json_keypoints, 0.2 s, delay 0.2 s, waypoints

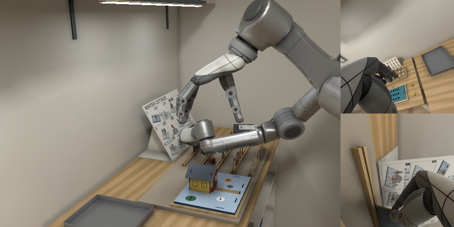R 693 -536 882, -21 -80 -57, 97 -25 -2, 0, tips 17 43 134, 18 58 135, 7 47 75, -11 43 67. L 590 251 1248, 0 0 -100, -100 0 0, 104, tips 9 10 133, 25 -112 135, 6 -113 135, -11 -113 131. Base. Camera 574 996 1465, 14 -95 -27, -99 -13 -3
{"right": {"points": [718.7, -440.6, 949.8, 683.4, -533.8, 882.1, 702.7, -538.7, 881.8], "thumb": [17.3, 43.1, 133.7], "index": [17.7, 57.7, 135.2], "middle": [6.8, 47.3, 75.3], "ring": [-10.5, 43.5, 66.6]}, "left": {"points": [589.8, 251.4, 1368.2, 527.7, 251.3, 1248.3, 651.4, 251.3, 1248.0], "thumb": [8.8, 10.0, 133.1], "index": [24.9, -112.4, 134.9], "middle": [6.5, -112.6, 135.3], "ring": [-11.3, -113.2, 131.3]}, "base": [0.0, 0.0, 0.000]}

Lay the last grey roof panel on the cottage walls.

{"right": {"points": [679.1, -382.8, 967.5, 660.5, -486.7, 909.4, 680.4, -486.8, 906.7], "thumb": [18.3, 51.8, 130.9], "index": [18.9, 50.0, 132.3], "middle": [6.8, 47.4, 70.8], "ring": [-10.5, 44.6, 62.2]}, "left": {"points": [589.5, 251.3, 1368.2, 527.6, 251.3, 1248.2, 651.3, 251.3, 1248.2]}, "base": [0.1, 0.1, 0.000]}
